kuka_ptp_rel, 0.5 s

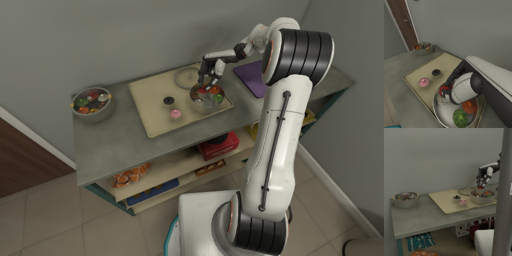R joints 15 37 82 23 90 -94, 641 46 140, -40 40 -83, 71 70 -1, 0, tips 22 51 176, 23 80 178, 9 64 89, -14 61 80, -31 60 72. Torso joints 461. Camera 14 150 716, 56 -4 -82, -8 -100 0

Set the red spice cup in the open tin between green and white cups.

PTP_REL {A1 2.87, A2 0.70, A3 -0.45, A4 -4.96, A5 5.69, A6 -7.20}
GRIP(0.1)
